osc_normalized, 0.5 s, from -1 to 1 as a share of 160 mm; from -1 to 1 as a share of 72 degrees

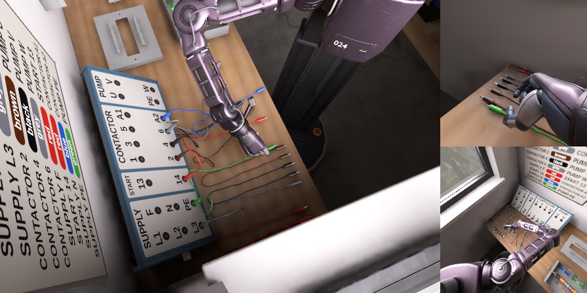R 380 -134 57, -30 41 -86, 70 71 10, 10, tips 15 23 91, 14 55 92, 5 36 63, -8 34 56, -18 32 50. Base. Camera 750 -201 958, -33 -7 -94, -32 95 4

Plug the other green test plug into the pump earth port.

[-0.111, 0.128, -0.293, 0.005, -0.005, -0.007, 0.75, 0.000, 0.000, 0.000, 0.000, 0.000, 0.000, 0.000, 0.000, 0.000, 0.000, 0.000, 0.000, 0.000, 0.000, 0.000, 0.000, 0.000, 0.000]
